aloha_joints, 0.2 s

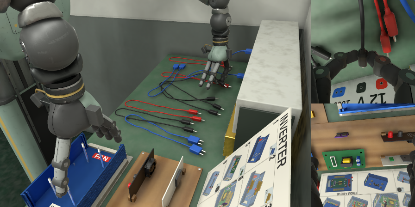R joints 123 50 -124 117 -74 15 62, 474 -281 215, 0 0 -100, 0 100 0, 126, tips 0 -75 145, 23 74 147, 0 74 147, -23 74 147. L joints 85 54 -106 77 -62 7 -8, 594 386 47, 10 -15 -98, 54 84 -7, 7, tips 0 12 144, 23 -84 143, 0 -12 146, -23 -89 140. Torso joints 779. Base. Camera 759 -522 567, -38 73 -57, 91 42 -7
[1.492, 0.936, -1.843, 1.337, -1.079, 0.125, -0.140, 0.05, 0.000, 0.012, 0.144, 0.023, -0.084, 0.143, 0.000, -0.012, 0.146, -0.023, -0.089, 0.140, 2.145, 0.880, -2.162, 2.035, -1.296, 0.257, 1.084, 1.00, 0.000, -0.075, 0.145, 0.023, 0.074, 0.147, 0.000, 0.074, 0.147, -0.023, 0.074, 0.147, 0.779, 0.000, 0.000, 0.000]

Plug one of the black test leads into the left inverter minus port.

[1.497, 1.007, -1.819, 1.345, -1.073, 0.117, -0.107, 0.00, 0.000, -0.018, 0.124, 0.023, -0.088, 0.140, 0.000, 0.034, 0.110, -0.023, -0.089, 0.140, 2.145, 0.880, -2.162, 2.035, -1.296, 0.258, 1.084, 1.00, 0.000, -0.075, 0.145, 0.023, 0.074, 0.147, 0.000, 0.074, 0.147, -0.023, 0.074, 0.147, 0.779, 0.000, 0.000, 0.000]
